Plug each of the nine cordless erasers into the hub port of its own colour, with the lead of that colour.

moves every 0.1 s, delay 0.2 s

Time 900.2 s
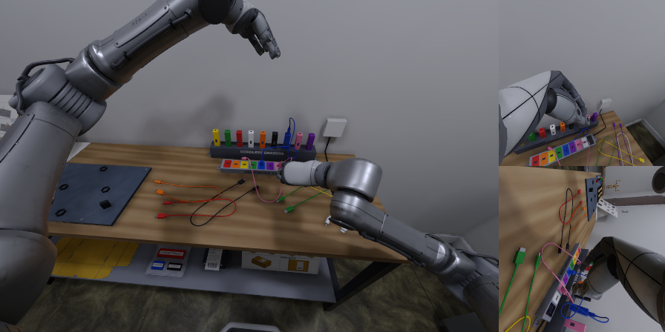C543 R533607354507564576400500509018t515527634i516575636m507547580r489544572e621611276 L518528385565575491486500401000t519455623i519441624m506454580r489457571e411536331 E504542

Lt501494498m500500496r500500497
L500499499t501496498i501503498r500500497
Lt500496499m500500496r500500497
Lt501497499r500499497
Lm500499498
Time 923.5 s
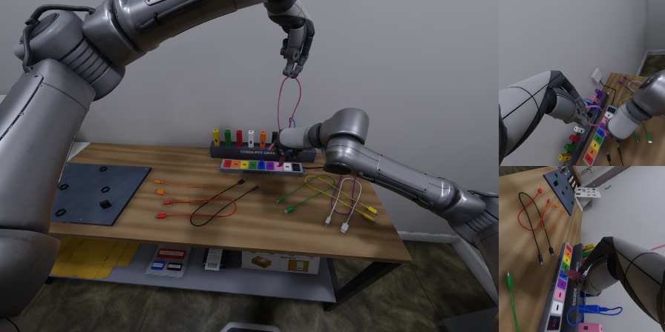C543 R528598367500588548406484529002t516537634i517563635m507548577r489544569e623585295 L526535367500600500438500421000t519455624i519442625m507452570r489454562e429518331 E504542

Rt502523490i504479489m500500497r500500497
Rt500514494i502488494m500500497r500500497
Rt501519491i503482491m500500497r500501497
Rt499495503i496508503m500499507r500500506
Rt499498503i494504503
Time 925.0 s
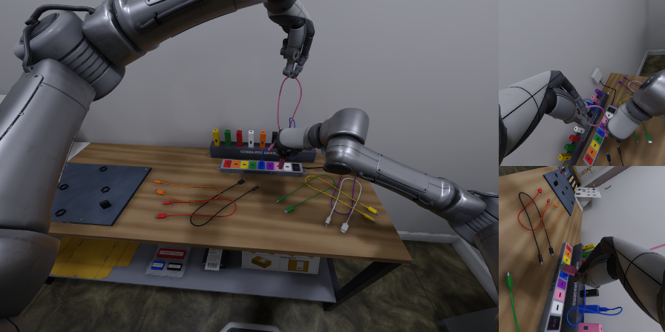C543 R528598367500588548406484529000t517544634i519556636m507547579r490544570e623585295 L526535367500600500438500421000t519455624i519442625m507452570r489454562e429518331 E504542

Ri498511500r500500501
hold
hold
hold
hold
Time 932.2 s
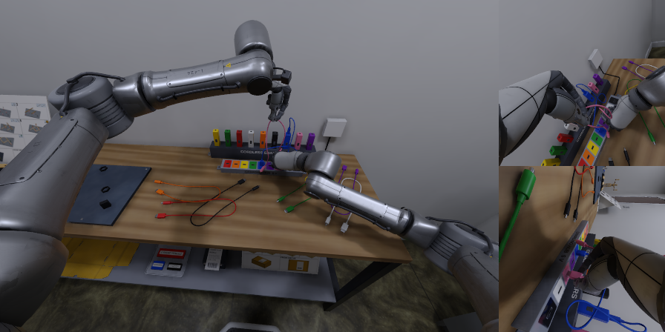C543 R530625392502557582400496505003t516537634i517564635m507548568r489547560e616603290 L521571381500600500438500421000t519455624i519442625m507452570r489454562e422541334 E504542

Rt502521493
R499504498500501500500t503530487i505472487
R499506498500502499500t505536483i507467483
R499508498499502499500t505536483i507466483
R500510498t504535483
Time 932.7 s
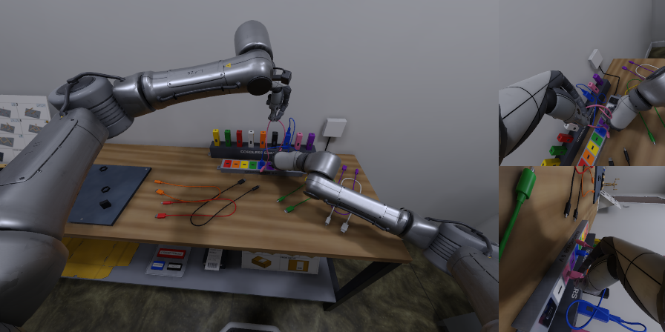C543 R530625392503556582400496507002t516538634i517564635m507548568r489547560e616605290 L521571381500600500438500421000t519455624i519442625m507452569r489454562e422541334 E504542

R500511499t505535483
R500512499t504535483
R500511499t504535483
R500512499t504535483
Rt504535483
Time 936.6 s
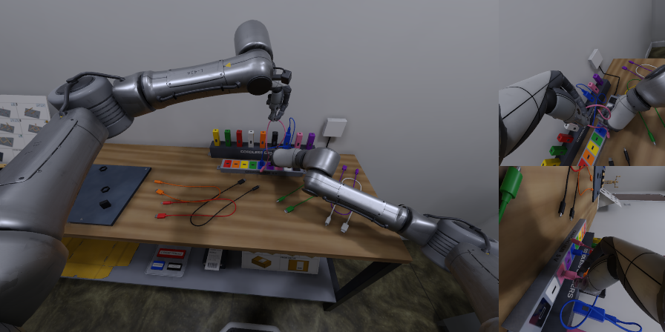C543 R530622392505557582400497508000t516537634i517559637m507547580r489544571e615603291 L521571381500600500438500421000t519455624i519442625m507452570r489454562e422541334 E504542

Rt502519494i503482492
Rt502520493i504480491m500500497r500500497
Rt501517494i501483493
Rt500505498i499493496m500500501r500500501
Rt499494500i499509500m500500503r500500503
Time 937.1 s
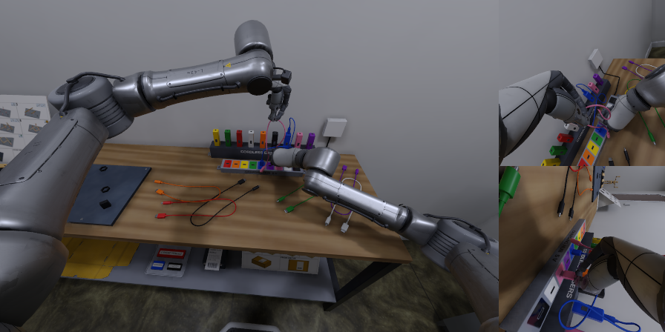C543 R530622392504557582400497508000t517541633i519556635m507547576r489544568e616603291 L521571381500600500438500421000t519455624i519442625m507452569r489454562e422541334 E504542

Rt498490501i498514500m500500504r500500504
Rt498489501i497515500
Rt499492501i499509501r500500501
Rt500497500i500502500
Rt500501500i500499500
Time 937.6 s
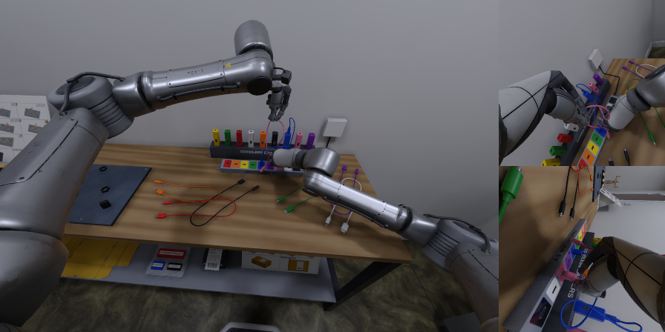C543 R530623392505558582400497508012t515530634i516571635m507547580r489544571e615603291 L521571381500600500438500421000t519455624i519442625m507452570r489454562e422541334 E504542

hold
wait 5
R503498500t500504500i500497500
R505498500t501505500i500496500
R505498500t501505500i501495500
Rt501505500i501495500
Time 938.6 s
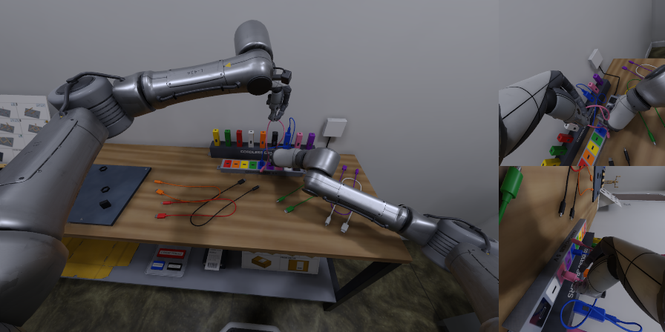C543 R531622392505558582400497508010t516532634i516569635m507547580r489544571e616602291 L521571381500600500438500421000t519455624i519442625m507452569r489454562e422541334 E504542

Rt501504500i501496500
Rt501504500i500496500
Rt501504500i500496500
Rt501504500i500495500
Rt501504500i501495500
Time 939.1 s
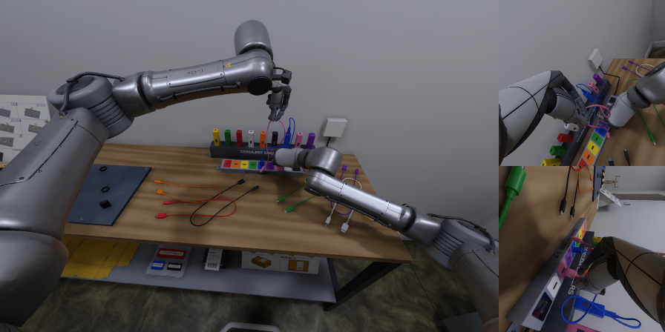C543 R531622392505558582400497508000t517540634i517562636m507547580r489544571e617602291 L521571381500600500438500421000t519455624i519442625m507452569r489454562e422541334 E504542

Rt500499500i501494500
Rt501505498i501494498
R499500499t502515495i503485494m500500497r500500497
Rt503524491i504478490
Rt503525490i504475489m500500496r500500497
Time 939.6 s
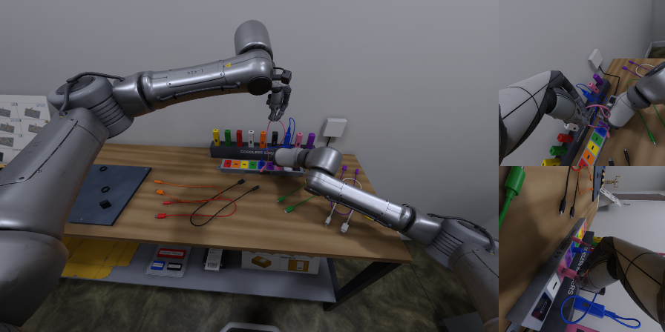C543 R531622392505558582400497508000t517541634i518559636m507547580r489544571e617602291 L521571381500600500438500421000t519455624i519442625m507452569r489454562e422541334 E504542

Rt503524491m500500497r500500497
Rt502523491m500500497r500500497
Rt503523491m500500497r500500497
Rt503523491m500500497r500501497
Rt503523491m500500497r500501497
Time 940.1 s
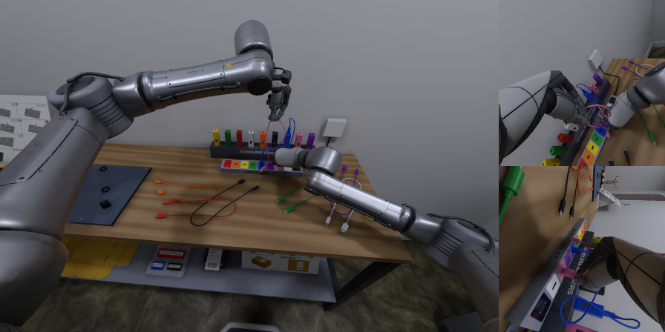C543 R531622392504557582400497508000t517543634i518559636m507547574r489544566e617602291 L521571381500600500438500421000t519455624i519442625m507452569r489454562e422541334 E504542

Rt503523490m500500497r500501497
Rt503526489i505472487m500500497
R499502498t503528487i505470485m500501497r500501498
R499503497t503528487
R498503496t503528487r500501499
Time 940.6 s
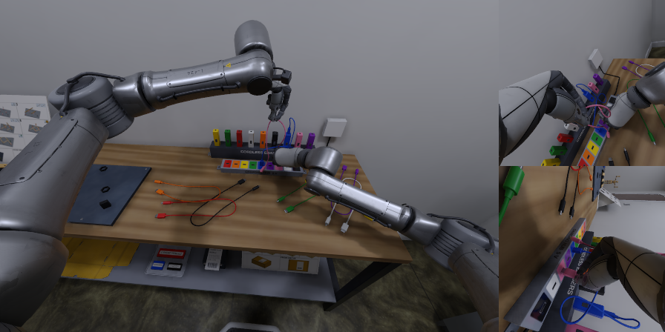C543 R531622392504557582400497508000t517544634i517559636m507548569r489545561e617602291 L521571381500600500438500421000t519455624i519442625m507452570r489454562e422541334 E504542

R498503497t503528487i506470485
R498504498t503528487
R499505499t503528487
R500507499t503528487
R500509499t503528487
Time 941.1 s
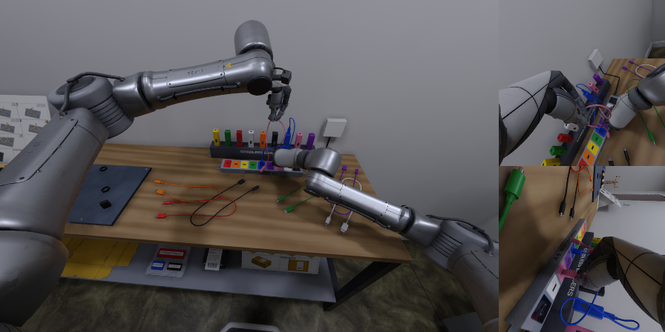C543 R531622392505557582400497508000t517544634i517559636m507549568r489546560e616603291 L521571381500600500438500421000t519455624i519442625m507452570r489454562e422541334 E504542

R500512499t503528487
R500513500t503528487
R501515500t503528487
R501517500t503528487
R501517500t503528487
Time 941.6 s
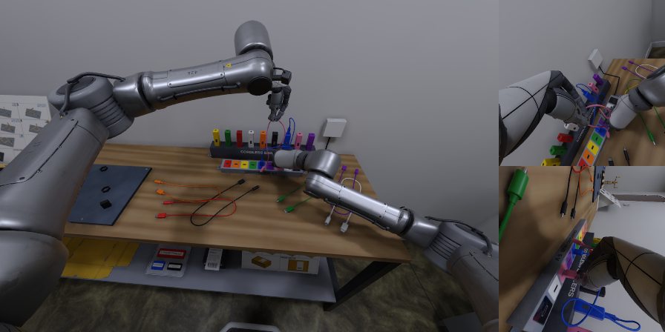C543 R531623392504556583400497507000t517544634i517559636m507549568r489546560e616604291 L521571381500600501438500421000t519455624i519442625m507452570r489454562e422541335 E504542

Rt503528487
R500508501t503528487
R500503500t503528487
R500502500t503528487
Rt503528487
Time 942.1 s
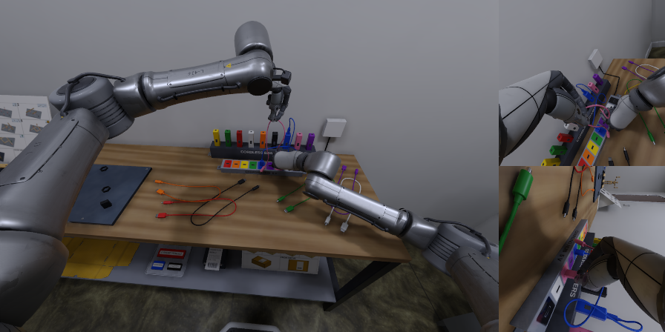C543 R531624392504557582400497507000t517544634i517559636m507549568r489546560e616604291 L521571382500600500438500421000t519455624i519442625m507452569r489454562e422541335 E504542

Rt503528487
Rt503528487
Rt503528487
Rt503528487
R500501499t502520491i504478490m500500502r500500502
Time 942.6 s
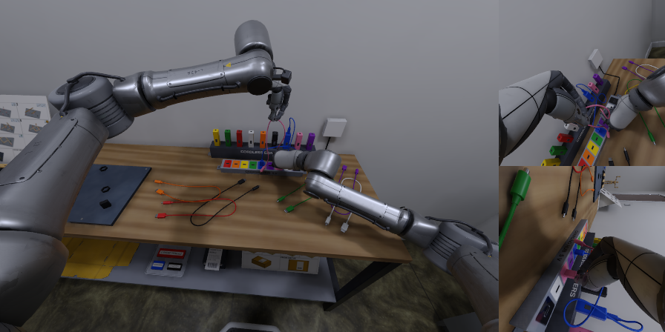C543 R531624391504557582400497508000t517544634i517559636m507549568r489546560e616603290 L521571381500600500438500421000t519455624i519442625m507452569r489454562e422541334 E504542

R499499499t499502497i501496496m500499505r500499506
R499499498t498489500i499509499m500500507r500497510
R499498497t498486501i498512500m500499505
R499496495t497486501i498513501m500500502r500499505
R499494493t499494500i499506500m500500502
R498491488t500499500i500501500m500500502
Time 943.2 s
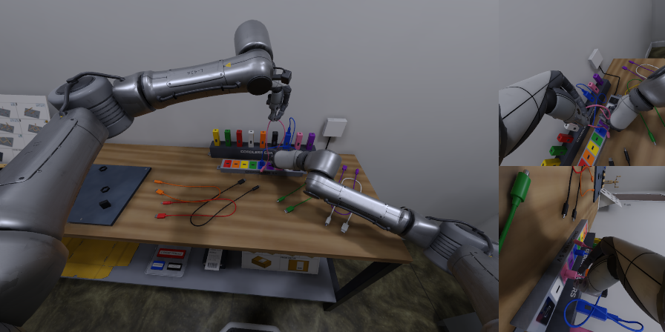C543 R531623390505558582400497508013t515531634i516571636m507548575r489543571e616603290 L521571381500600500438500421000t519455624i519442625m507452569r489454562e422541334 E504542

R497487481i500498500m499500502
R494481471500500502500t500501500m499500502e505504491
R491477463498500504500i500499500m500500502e506505489
R487479464496499509500m500500502
R485484471494498513500m500500502
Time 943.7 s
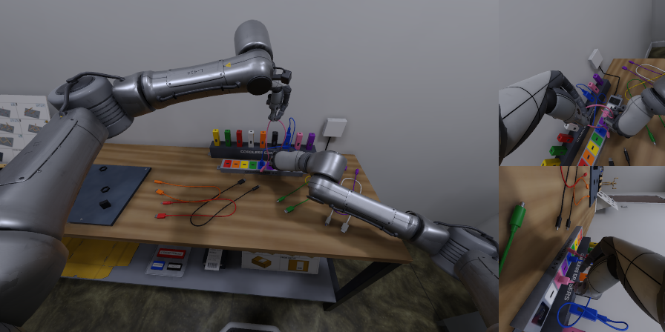C543 R528616379503558581400494508014t515530634i516571635m507547578r489543572e619604286 L521571381500600500438500421000t519455624i519442625m507452570r489454562e422541334 E504542

R484493482493497516500
R485500492493497516500
R486508501494498516500
R487512508494498516500
R488516513495498512500
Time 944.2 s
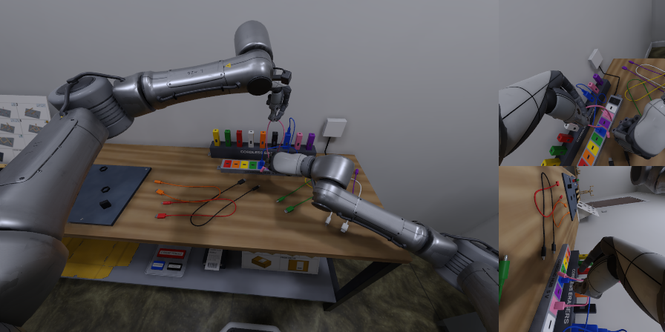C543 R520615372482566573406467506013t515530634i516572636m507547580r489543572e619609282 L521571381500600500438500421000t519455624i519442625m507452569r489454562e422541334 E504542

R489517516497499507500
R491516515499499503500
R493512512
R496509509500500500500
R497507506
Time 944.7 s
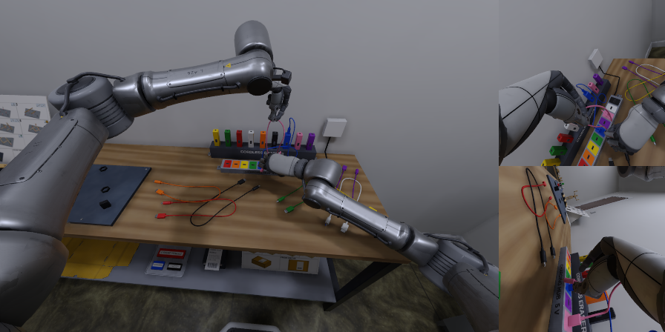C543 R515622378474567570409458505013t515530634i516572636m507547580r489543572e614612284 L521571381500600500438500421000t519455624i519442625m507452569r489454562e422541334 E504542

R498503504
hold
R499499499
hold
Rt500501500i500498500
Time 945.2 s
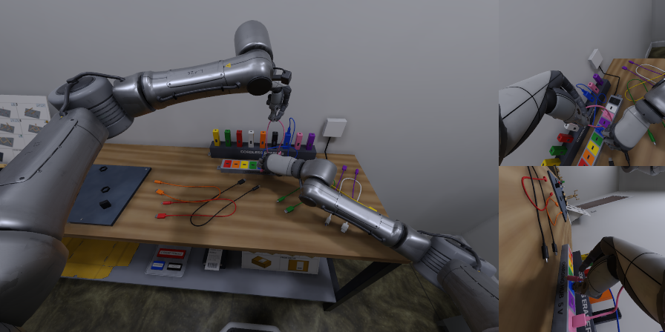C543 R514624380474567570409459506013t515530634i516572636m507547580r489543572e613612285 L521571381500600500438500421000t519455624i519442625m507452570r489454562e422541334 E504542

R499501502t500503499i500497499
R499503504t501512497i502488497m500500498r500500498
R499504506t499500500i500499500m500499500r500500499
R499503505t500507498i501493498m500500499r500500499
R499502503t499495502i499505502m500500501r500500501
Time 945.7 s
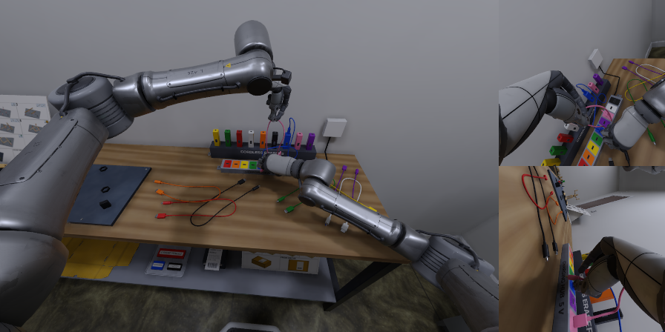C543 R514626383474567570409459506005t516535633i517565634m507547579r489543570e612612286 L521571381500600500438500421000t519455624i519442625m507452569r489454562e422541334 E504542

hold
Ri499505501
hold
R499499499
R498499499503501500500
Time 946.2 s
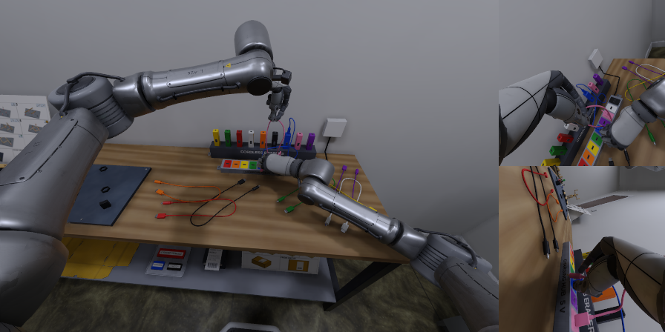C543 R514626383474567570409459506010t515532635i517569635m507547580r489543571e612612286 L521571381500600500438500421000t519455624i519442625m507452569r489454562e422541334 E504542

R497500499505502500500
R497500499504502500500
hold
hold
hold
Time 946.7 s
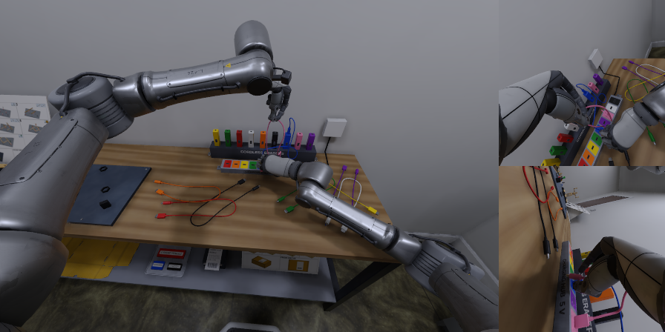C543 R514626383476563573409458506010t515532635i517569635m507547580r489543571e609616284 L521571381500600500438500421000t519455624i519442625m507452569r489454562e422541334 E504542

R500499499t501505499i500498500
R501499500501500499500t501507500i500496501
Ri500496500
Rt501504500i501495500
Rt501505500i501494500
Rt501505500
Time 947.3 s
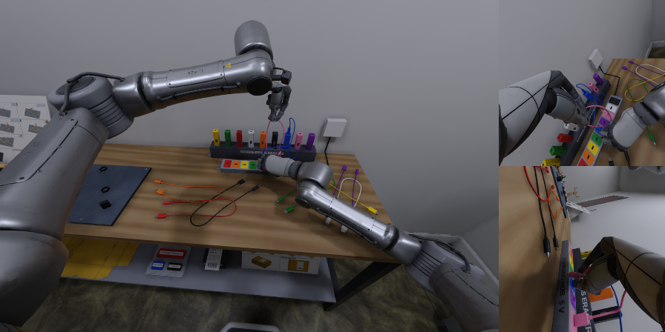C543 R514626384476563574409459506002t516538635i517565636m507547580r489543571e609616284 L521571381500600500438500421000t519455624i519442625m507452569r489454562e422541334 E504542

Rt500505498i500495498
Rt501512495i502488495m500500497r500500497
Rt502519492i503481491
Rt502520493i503480492m500500496r500500497
Rt502519493m500500497r500500497
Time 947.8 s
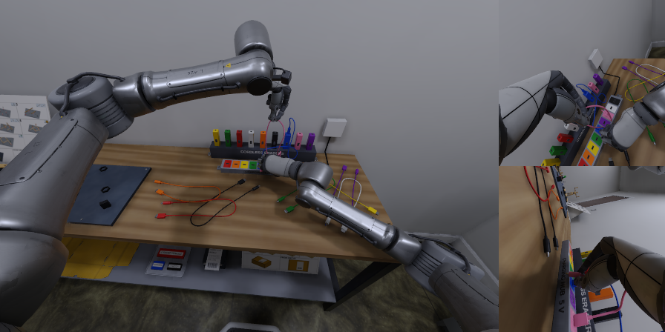C543 R514626384476563574409459506000t517541634i517562635m507547578r489543569e609616284 L521571381500600500438500421000t519455624i519442625m507452569r489454562e422541334 E504542

Rt502519493m500500497r500500497
Rt502516494i503484494
Rt501511496i502489496r500500501
Rt499501499i500498499m500500502r500500504
Rt499494500i499505500m500501504r500500505
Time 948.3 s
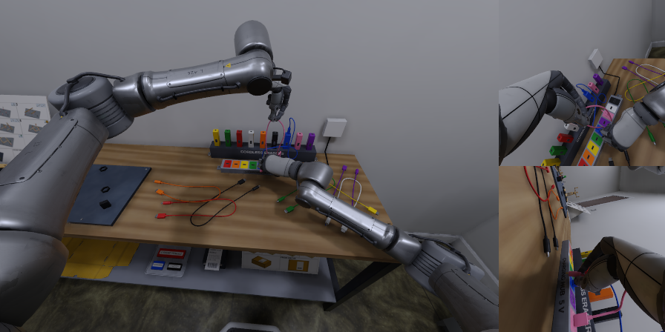C543 R514626384476563574409459506000t517541634i517561635m507547574r489543566e609616284 L521571381500600500438500421000t519455624i519442625m507452570r489454562e422541334 E504542

Rt499494500i499506500r500500504
Rt499494500m500500502
Rt500497500m500499501
Rm500499501
Rt500501500i500500501m500499501
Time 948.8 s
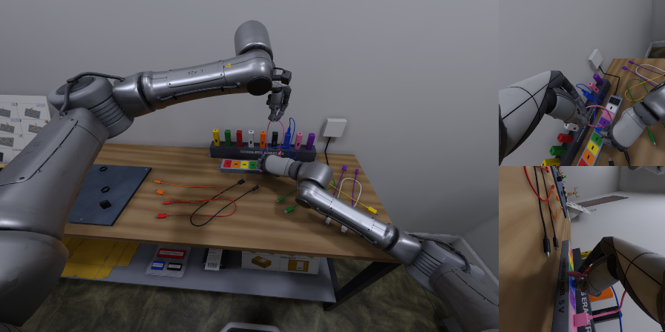C543 R514626384476563574409459506007t516534634i517567635m507548579r489543571e609616284 L521571381500600500438500421000t519455624i519442625m507452569r489454562e422541334 E504542

R499499497i500499500
R499499496i500499500m500500501
R499499496
hold
hold
